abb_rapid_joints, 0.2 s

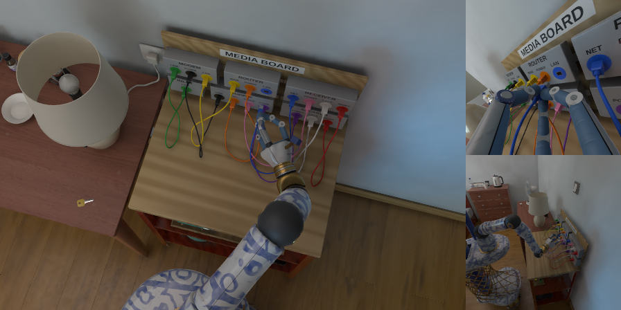R joints 36 59 6 101 -62 -80 163, 670 -119 949, 89 46 7, 29 -44 -85, 5, tips 0 -14 146, 3 2 142, -12 7 146. Torso joints 522. Base. Camera 92 -105 2248, 33 4 -94, 12 -99 0
MoveAbsJ [35.6,59.2,5.7,101.1,-61.7,-79.9,163.5], vmax, fine, tool0;
g_MoveTo 4.9;
Set_thumb [0.0,-14.0,146.3];
Set_index [2.9,1.5,141.9];
Set_middle [-12.2,7.0,146.3];
Set_torso [522.3];
Set_base [0.0,0.0,0.0];

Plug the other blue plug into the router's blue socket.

MoveAbsJ [34.6,60.7,6.7,97.6,-58.8,-76.4,165.3], vmax, fine, tool0;
g_MoveTo 0.0;
Set_thumb [0.0,-0.6,139.3];
Set_index [-1.3,-1.2,139.1];
Set_middle [2.2,-8.8,135.0];
Set_base [0.1,0.0,0.0];
